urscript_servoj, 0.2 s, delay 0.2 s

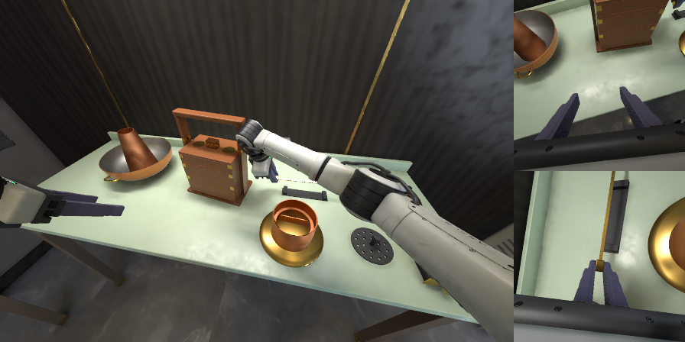R joints 73 3 -69 55 -143 99 153, 638 -125 79, 29 -36 -89, -89 24 -39, 15. L joints 64 92 -57 126 -92 61 11, 451 335 197, 52 -24 -82, -42 -91 0, 80. Torso joints 347. Base. Head -6 40. Camera 155 -8 526, 76 -8 -64, -10 -100 0
servoj([1.2697, 0.0562, -1.2045, 0.9668, -2.5003, 1.7356, 2.6634]) # right
rq_move(225) # right
servoj([1.1229, 1.6051, -0.9967, 2.2053, -1.5979, 1.0598, 0.1977]) # left
rq_move(96) # left
set_torso([0.347])
set_base([0.000, 0.000, 0.0000])
set_head([-0.0984, 0.7001])

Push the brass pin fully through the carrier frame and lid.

servoj([1.2592, 0.2002, -1.1980, 1.1964, -2.4410, 1.7415, 2.5059]) # right
rq_move(255) # right
servoj([1.1226, 1.6059, -0.9970, 2.2053, -1.5973, 1.0588, 0.1968]) # left
set_base([0.000, 0.000, 0.0003])
